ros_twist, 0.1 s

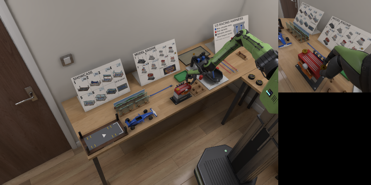R 303 -526 159, 17 19 -97, 66 -75 -3, 10, tips 16 29 124, 15 63 126, 7 45 65, -10 42 57. Base. Camera 924 547 1447, -12 -63 -77, -98 20 0

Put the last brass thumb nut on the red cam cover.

twist: {linear: {x: 0.000, y: -0.003, z: -0.013}, angular: {x: 0.00, y: 0.00, z: 0.00}}
gripper: {position: 0.000}
thumb: {thumb_x: 0.000, thumb_y: 0.000, thumb_z: 0.000}
index: {index_x: 0.000, index_y: 0.000, index_z: 0.000}
middle: {middle_x: 0.000, middle_y: 0.000, middle_z: 0.000}
ring: {ring_x: 0.000, ring_y: 0.000, ring_z: 0.000}
cmd_vel: {linear: {x: 0.000, y: 0.000}, angular: {z: 0.00}}
